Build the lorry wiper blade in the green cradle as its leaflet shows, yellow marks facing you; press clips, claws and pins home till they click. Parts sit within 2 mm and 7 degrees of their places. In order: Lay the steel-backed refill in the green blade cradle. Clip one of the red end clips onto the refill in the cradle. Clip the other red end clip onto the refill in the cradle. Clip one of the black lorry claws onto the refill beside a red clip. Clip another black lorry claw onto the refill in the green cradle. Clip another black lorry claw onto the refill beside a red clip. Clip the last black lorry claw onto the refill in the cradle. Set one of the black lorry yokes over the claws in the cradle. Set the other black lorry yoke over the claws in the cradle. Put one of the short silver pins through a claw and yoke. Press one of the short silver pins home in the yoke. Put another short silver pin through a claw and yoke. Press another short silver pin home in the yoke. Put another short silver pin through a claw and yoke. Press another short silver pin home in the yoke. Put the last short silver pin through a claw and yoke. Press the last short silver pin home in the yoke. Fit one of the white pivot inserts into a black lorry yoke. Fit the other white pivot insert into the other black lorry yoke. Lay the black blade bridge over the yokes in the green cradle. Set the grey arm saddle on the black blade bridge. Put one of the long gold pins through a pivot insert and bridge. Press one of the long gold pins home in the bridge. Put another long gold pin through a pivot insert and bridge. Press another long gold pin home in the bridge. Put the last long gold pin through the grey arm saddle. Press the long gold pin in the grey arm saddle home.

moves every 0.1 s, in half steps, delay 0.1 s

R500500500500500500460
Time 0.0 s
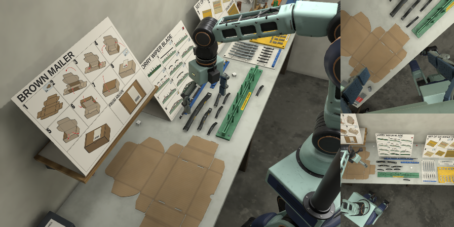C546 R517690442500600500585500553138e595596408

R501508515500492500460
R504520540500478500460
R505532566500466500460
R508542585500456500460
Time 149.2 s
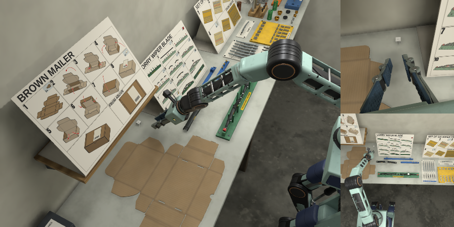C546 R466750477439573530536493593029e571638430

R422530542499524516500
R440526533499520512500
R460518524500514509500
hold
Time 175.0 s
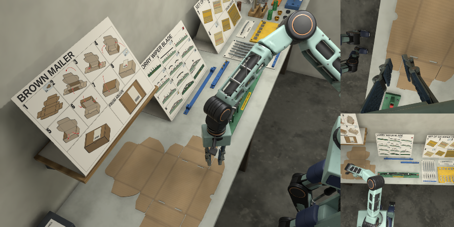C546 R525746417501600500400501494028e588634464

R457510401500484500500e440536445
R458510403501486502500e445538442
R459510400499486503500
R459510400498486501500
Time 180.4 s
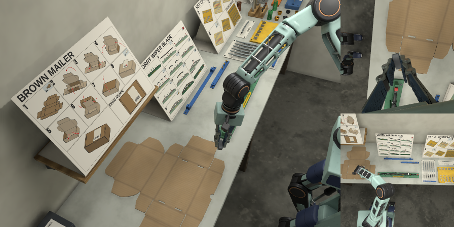C546 R534738438487599495401487505016e609625474

R544492601499516503500e578492529
R543494599499516503500
R544494601499514503500
R544494601499514503500
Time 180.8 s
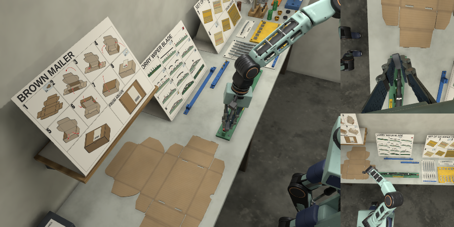C546 R544736460484599495403485517016e626623480

R544492601499516503500
R543492599497516504500
R543492599497514504500e565516520
R544494601499514503500e561520520
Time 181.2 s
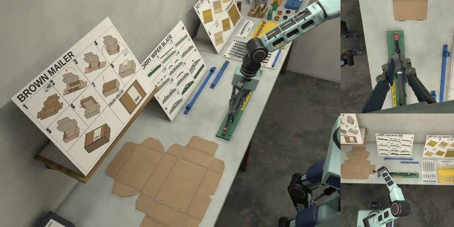C546 R553735482481598495406483528016e642623484

R544494601499514503500
R543494599499514503500
R543496599499514503500
R542502595499514503500
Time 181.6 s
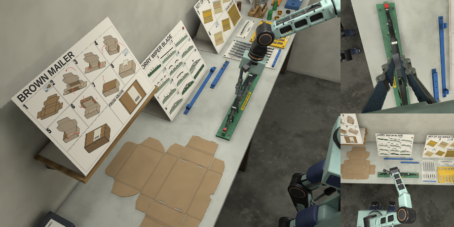C546 R563733503478597496409481538016e655628488

R534514575499512503500e526526516
R521522552501508502500e516524515
R509516524502504499500e503512507
R503506507502502499500
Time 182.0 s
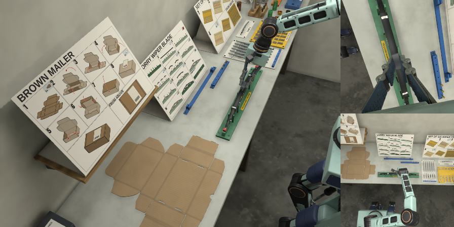C546 R569737518476597496413480544016e661633491

hold
hold
R499502498
R499506498
R499508498
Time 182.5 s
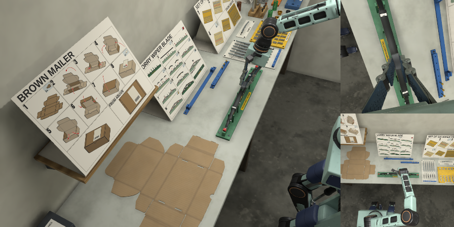C546 R569737518476597497413480545016e661634491

R499506498
R504504500501500497500
R507502501504502494500
R500502500502502486500
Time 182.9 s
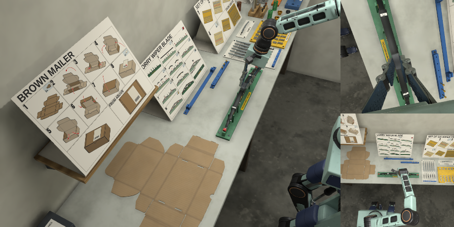C546 R569738518477597498413480545016e660634491

R495502498503502479500
R491500500503502474500
R491500500504502476500
R491504500500500482500
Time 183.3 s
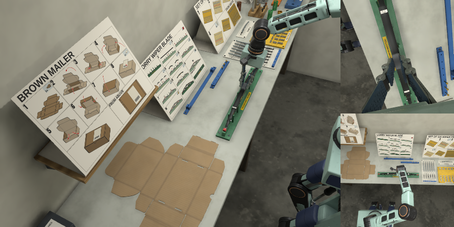C546 R569739518490600500411492546016e650632491

R493510499497500488500
R497514499
R497514499
R500510500
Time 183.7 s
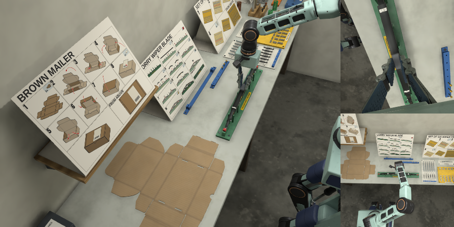C546 R567740518500600499411501546016e643634492

R500504500
hold
hold
R500502500500500500510
R500502500500500500509
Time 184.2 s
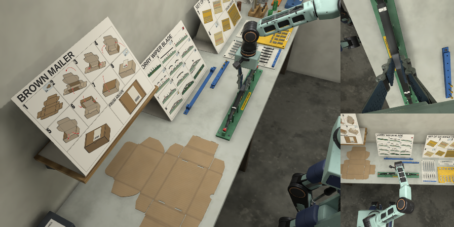C546 R567741518500600499411501546016e642634493

hold
hold
R500494500
R500484500
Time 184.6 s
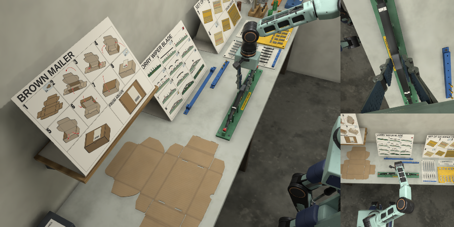C546 R567741518500600499411501546025e642634493

R496472515507498497500
R487466542520498490500
R477480567532498484496e443492488
R469504588543496479500e421508492
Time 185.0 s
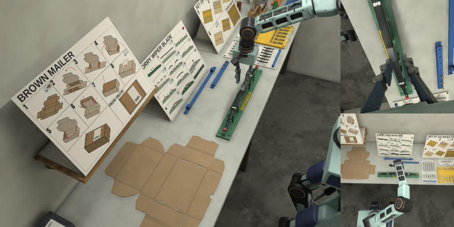C546 R566736524505600509411500545025e640631490

R469524602551496477500e403522493
R465534603553496477500e400536495
R465536601553496477500e396552497
R466536601553496477500e400564495
